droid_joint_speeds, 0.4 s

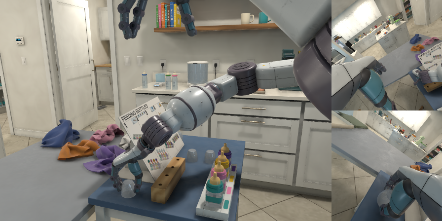R joints 107 16 -105 70 51 -56 76, 916 28 31, 0 0 -100, 100 -6 0, 45, tips 21 22 153, 30 87 155, 5 87 154. L joints 121 46 -56 104 72 -104 49, 715 213 568, 0 0 -100, -100 0 0, 119, tips 22 14 152, 30 -130 154, 6 -130 154. Torso joints 462. Base. Camera 529 785 535, 29 -93 -25, -96 -29 -2

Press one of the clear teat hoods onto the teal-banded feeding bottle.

[0.00, 0.00, 0.00, 0.00, 0.00, 0.00, 0.00, 0.77, 0.002, 0.031, -0.005, 0.000, -0.022, -0.003, 0.002, -0.011, -0.001, 0.00, 0.00, 0.00, 0.00, 0.00, 0.00, 0.00, 0.00, 0.000, 0.000, 0.000, 0.000, 0.000, 0.000, 0.000, 0.000, 0.000, 0.000, 0.000, 0.000, 0.000]
